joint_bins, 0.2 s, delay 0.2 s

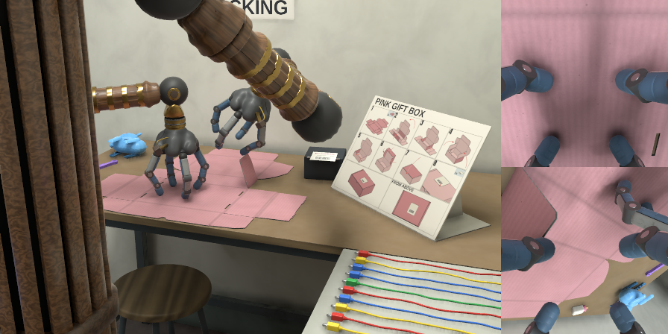R joints 38 49 -69 85 70 -79 -48, 755 -63 139, 8 53 -84, 11 83 54, 88, tips 0 -53 178, 58 2 179, 0 54 179, -54 0 179. L joints 33 47 -89 95 47 -94 15, 618 48 21, 0 0 -100, -71 70 0, 90, tips 0 55 179, 55 0 179, -1 -55 179, -54 0 179. Torso joints 430. Base. Camera -822 -729 626, 89 34 -32, 35 -94 -1

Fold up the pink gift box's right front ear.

158 119 119 152 128 116 123 117 128 128 128 128 128 128 128 128 128 128 128 128 128 128 128 128 128 128 128 119 128 127 128 128 128 128 128 128 128 127 128 128 128 128 128 128
